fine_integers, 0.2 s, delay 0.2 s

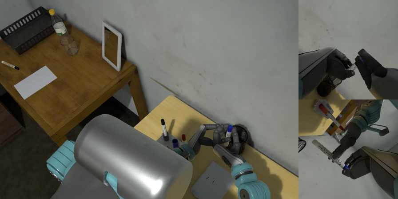R 495 -26 981, 96 29 4, -29 96 4, 9, tips 15 36 124, 22 60 125, 4 60 125. L 498 -15 929, 53 -85 -4, -85 -52 -9, 11, tips 15 -33 125, 21 -60 125, 4 -60 126. Base. Camera 1 -228 1836, 42 47 -78, 60 -79 -16
49455,-2621,98080,-1899,15201,2684,928,1495,3551,12410,2170,6007,12529,403,5951,12508,49847,-1497,92898,16242,-9992,16337,1141,1523,-3335,12451,2124,-5966,12490,442,-5987,12554,0,0,0

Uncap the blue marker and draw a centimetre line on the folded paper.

49450,-2639,98071,-1914,15224,2658,1300,1487,3333,12426,2206,6261,12510,398,6172,12517,49850,-1481,92912,16240,-9987,16337,0,1604,-4188,12224,2126,-5608,12427,375,-5622,12452,-3,27,0
